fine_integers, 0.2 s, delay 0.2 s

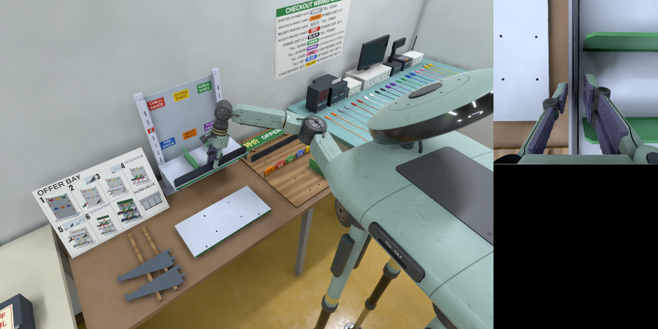R 754 316 186, -3 30 -95, 98 21 3, 24. Base. Camera -163 526 983, 69 -28 -66, -41 -91 -5
75373,31583,18564,-18240,-22618,-3237,2396,0,0,0

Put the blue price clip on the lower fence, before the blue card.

75398,27476,24811,-18284,-22720,-3287,2702,-8,7,0
